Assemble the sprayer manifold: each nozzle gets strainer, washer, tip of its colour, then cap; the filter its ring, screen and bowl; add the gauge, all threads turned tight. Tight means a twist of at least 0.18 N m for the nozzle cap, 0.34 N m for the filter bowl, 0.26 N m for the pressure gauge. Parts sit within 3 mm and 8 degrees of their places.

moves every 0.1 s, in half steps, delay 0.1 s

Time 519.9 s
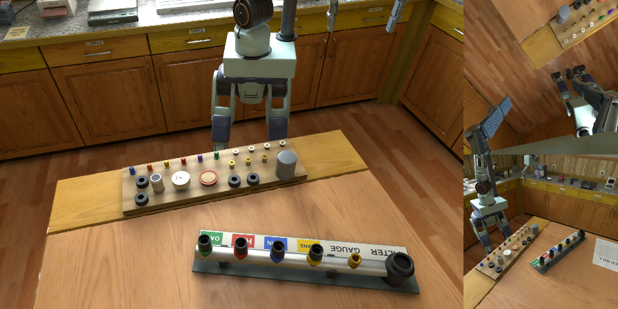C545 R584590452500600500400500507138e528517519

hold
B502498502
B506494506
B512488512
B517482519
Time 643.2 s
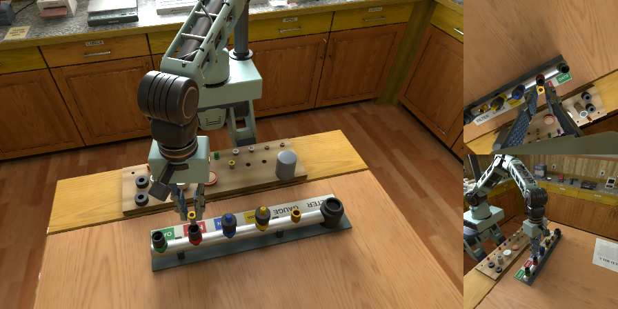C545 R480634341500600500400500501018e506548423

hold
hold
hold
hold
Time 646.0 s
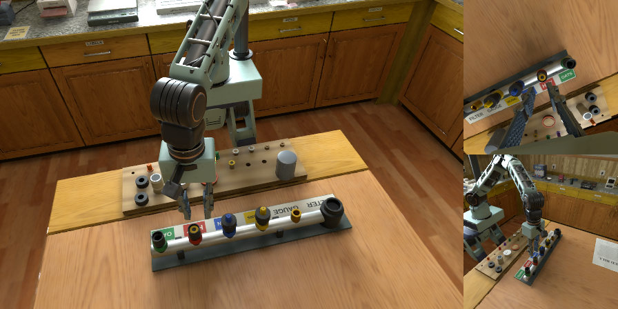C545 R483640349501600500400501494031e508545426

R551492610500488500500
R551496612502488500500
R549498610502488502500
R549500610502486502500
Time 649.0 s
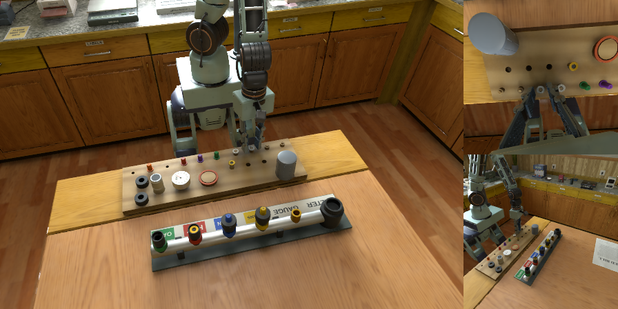C545 R515661419500600500410500457028e505521471

hold
hold
R500500500500500500496
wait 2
R500480500500502500500
R499456496500504500500
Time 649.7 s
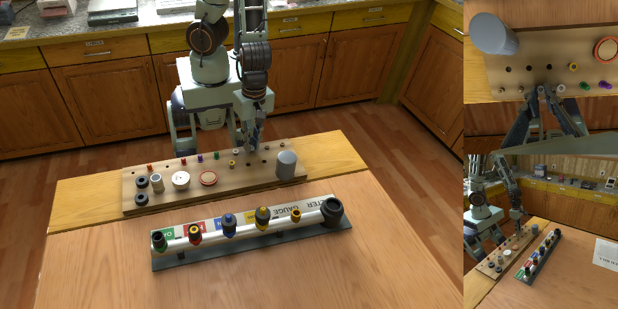C545 R515660419500600500410500457018e505521471

R491430483500510498500
R482416464500516500500
R468422434500520502500
R458442411502520502500
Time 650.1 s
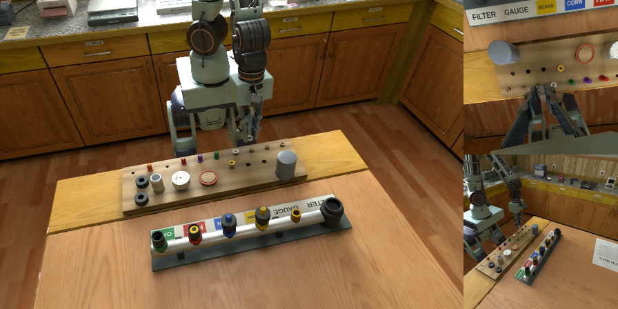C545 R512645414501600500406501465018e492518477

R453462394502518500500
R448480386500516500500e583530433
R448494386498514502500
R448500385498514502500
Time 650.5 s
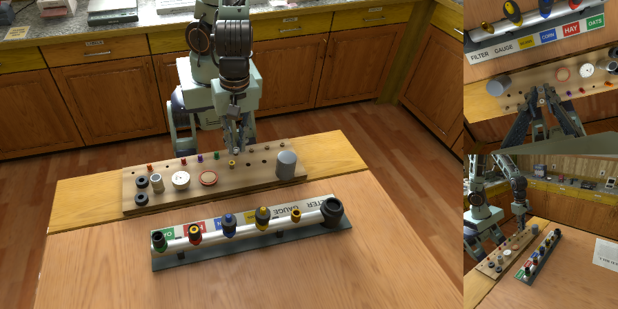C545 R502637390501600501402501478018e503521467

R446502387498514500500
R446502387496514499500
R448504386496512501500
R451504388498510500500
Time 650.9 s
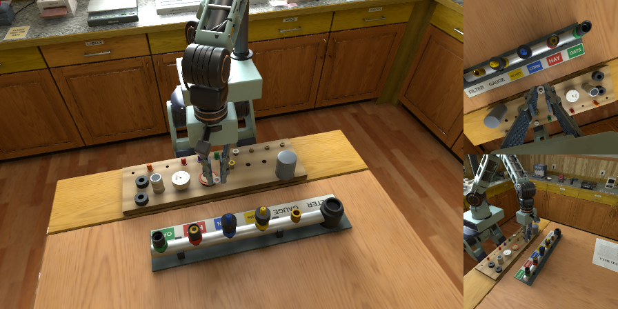C545 R490637365501600501401501489018e511532445

R454508398498512500500e489562413
R458512413498514500500e485558425
R472516437496512501500e484544448
R484516462496512501500e489528469
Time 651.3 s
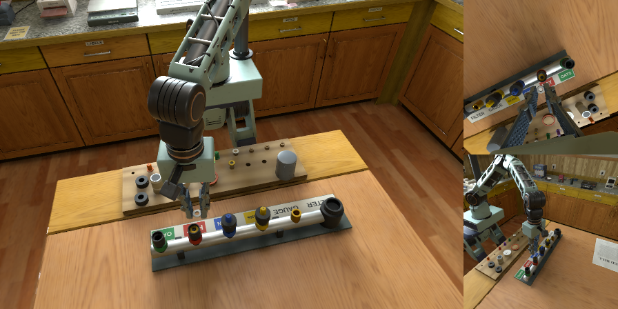C545 R481639344500600501400501498018e509546425

R494508485e498512488
R499502496
hold
hold
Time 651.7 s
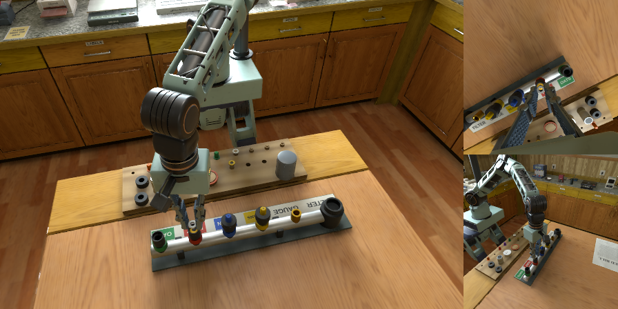C545 R480641341500600500400500502018e507550421

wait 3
R500508498
R500518498
R500518500
R500512500
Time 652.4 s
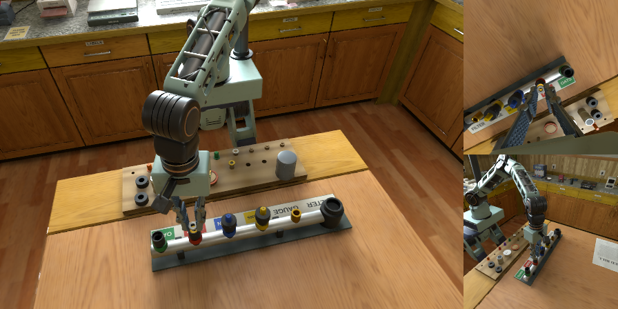C545 R480643341500600500400500502018e508551421

R500506500
hold
hold
R500500500500500500511
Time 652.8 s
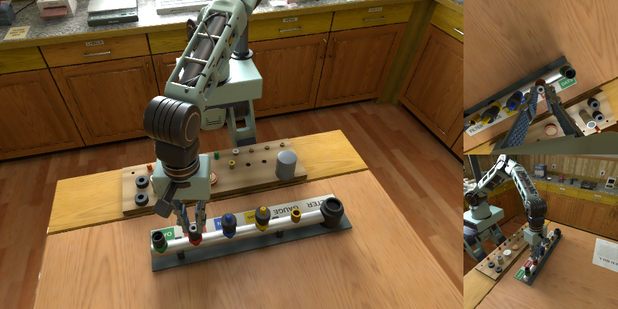C545 R480644341500600500400500502018e508551420

hold
hold
R500500500
hold
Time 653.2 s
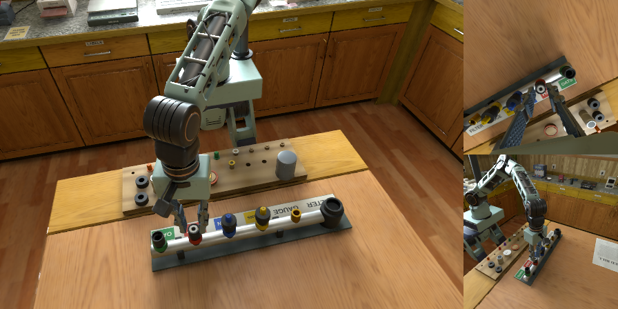C545 R480644341500600500400500502029e508551420

hold
R499486506500504500500
R497472519500506500500
R489472550500506500500
R484482579500506500500
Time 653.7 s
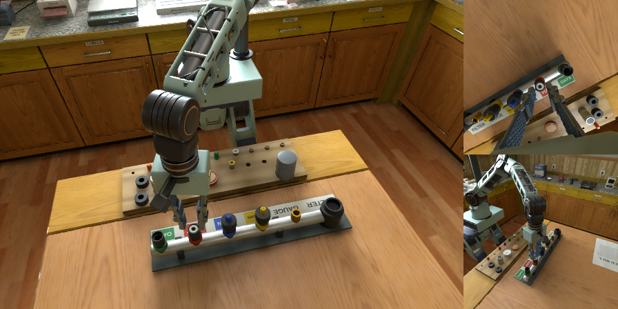C545 R479641342500600500400500504029e508549422

R478488596500506500500
R476492607502506500500e501444571
R476496611502506500500e495448574
R477500613502506500500e486448579
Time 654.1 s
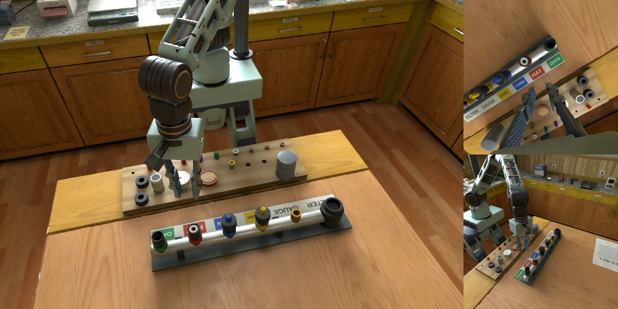C545 R474639363501600499400501509029e508536437

R476504611502506500500e478452578
R476508609502506502500
R476520609502508502500
R477532603502508500500
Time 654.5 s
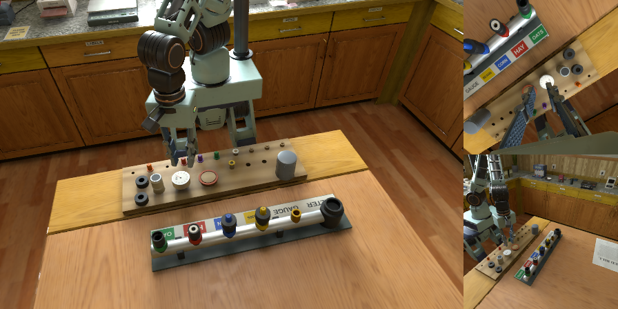C545 R469640387501600499401501513029e502525455

R482548582502508500500
R488556554502510502500
R494550529502508502500
R496536511
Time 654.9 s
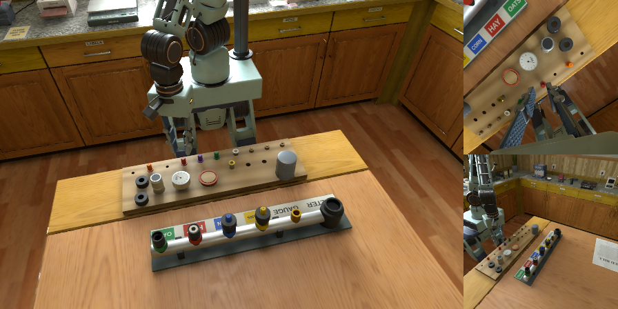C545 R465650405501600499402501520029e496521463

R499518504
hold
R500500500
hold
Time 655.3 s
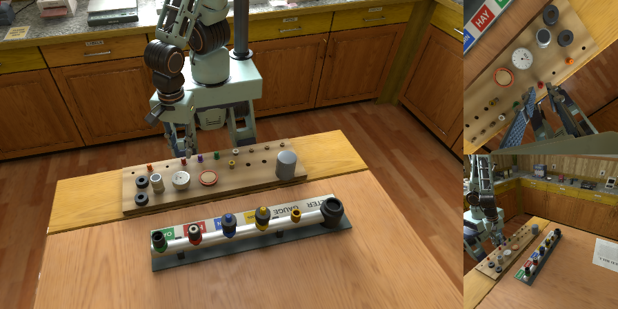C545 R465655407501600500402501521029e498522459

R500500498
hold
hold
R500510500
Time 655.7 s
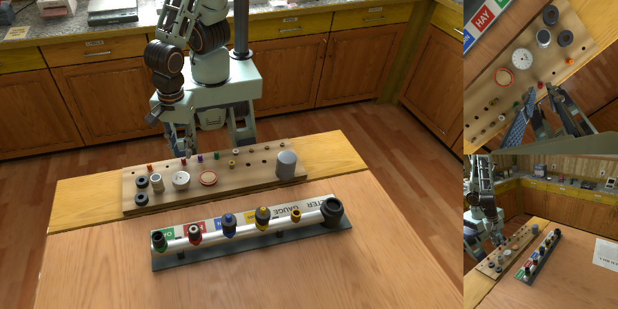C545 R465655407501600500402501521029e498522459

R500520498e513510478
R500522498
R500522500
R500520502500502500500
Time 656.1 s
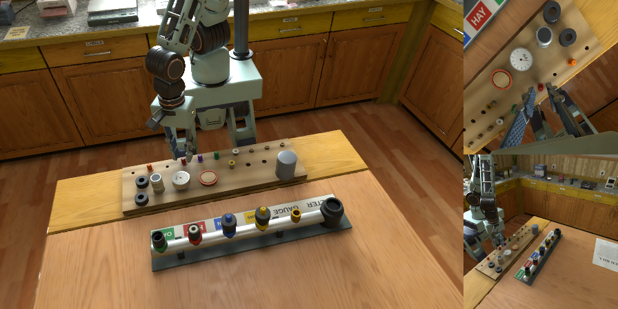C545 R465658407501600500402501521029e499524455

R500518502
R500510500
hold
hold
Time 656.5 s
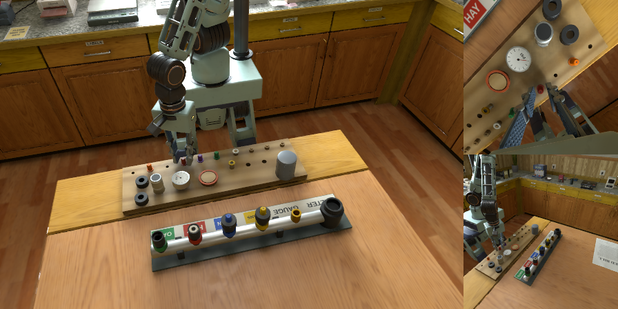C545 R465662407501600500403501522029e500526452

R500500500500500500481
R500500500
hold
hold
R500500500500500500496
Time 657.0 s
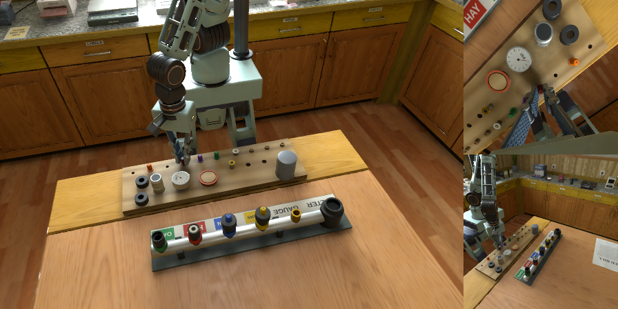C545 R465662407501600500403501522013e500526452

hold
R500500500500500500496
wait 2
R500480500500498500500
R502454498
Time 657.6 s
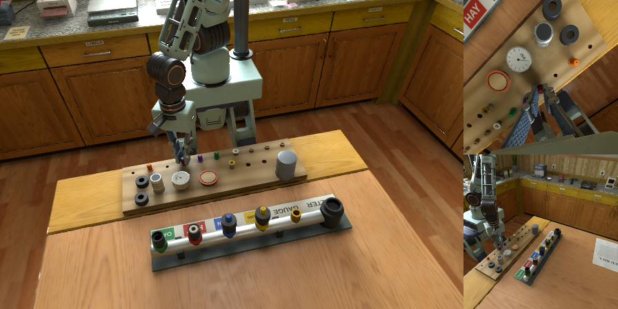C545 R465662407501600500403501522013e500526452

R502428488500496500500
R506412473500492500500
R512412446502492500500
R516422419502492500500e524508484
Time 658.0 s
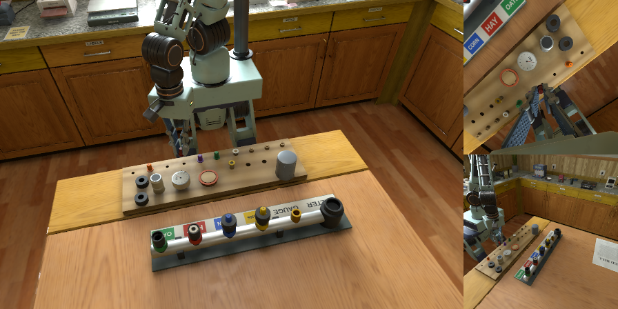C545 R465647404501600499402501518013e496521464

R523446397500490500500e544526445
R525466385500490500500
R526484379500492500500
R526498377498494500500
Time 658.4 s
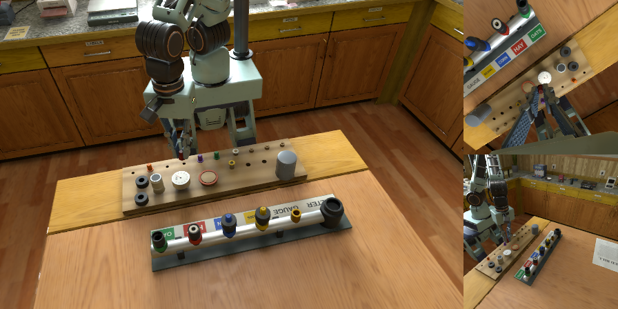C545 R470634383501600501401501512013e504526454

R526504379498494500500
R528506378498494498500e513564411
R526510389498494498500e504564420
R522512404496494499500e496558434
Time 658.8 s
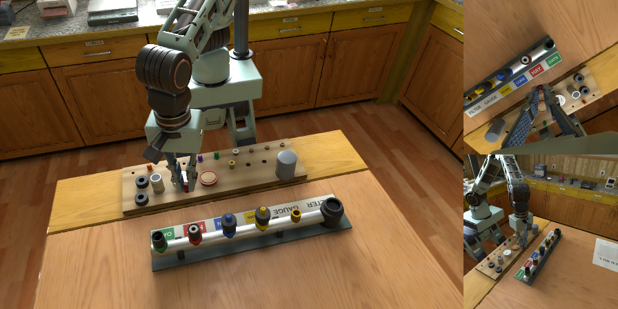C545 R476633357500600501400500507013e508539433

R514514433496494499500
R508516460498494498500
R504512483
hold
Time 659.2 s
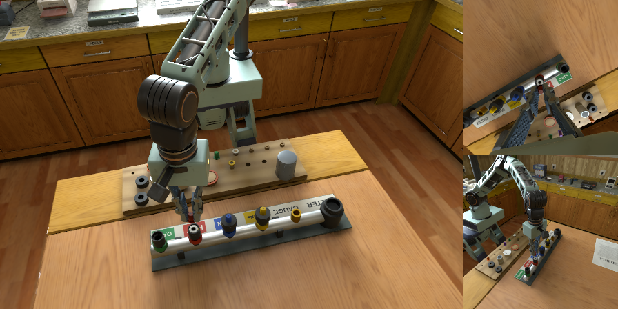C545 R480636342501600501400501502013e507549422

hold
hold
hold
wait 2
R500510498
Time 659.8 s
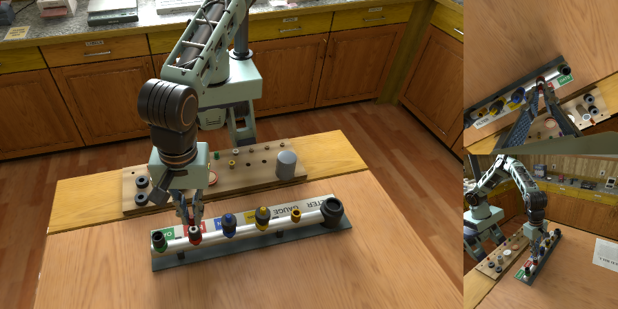C545 R480637341501600500400501502013e507549422

R500522498
R500522500
R500516500
R500514500
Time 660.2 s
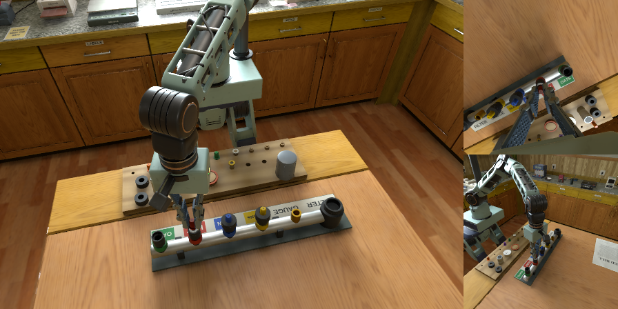C545 R480640341501600500400501502013e507550421

R500512500
R500508500
R500502500
hold
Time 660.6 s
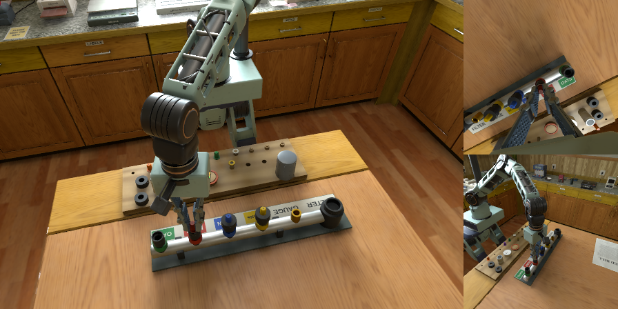C545 R480643341501600500400501502013e507551420

hold
R500500500500500500513
hold
hold
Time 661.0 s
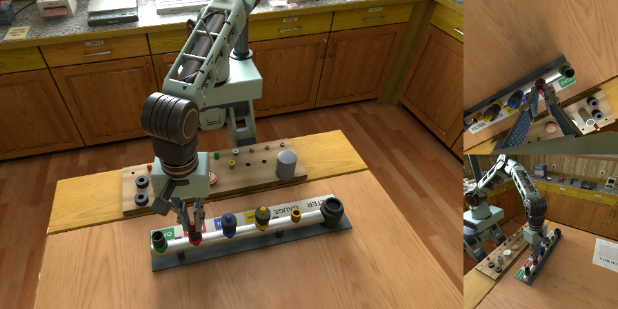C545 R480643341501600500400501502018e507551420

hold
hold
hold
R500480500
R499462504500496500519
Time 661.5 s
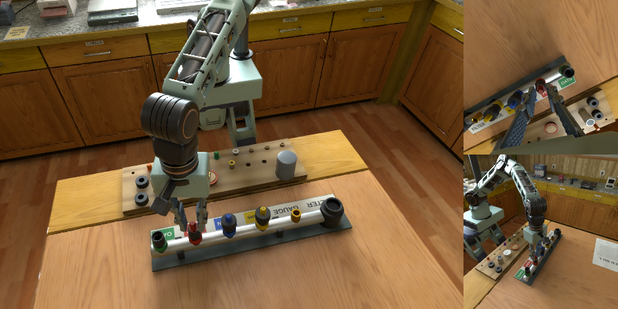C545 R480642341501600500400501502026e507551420

R483460523500476500500
R462466542500454500500
R441478566500452500500
R426488584500458500500e473446551
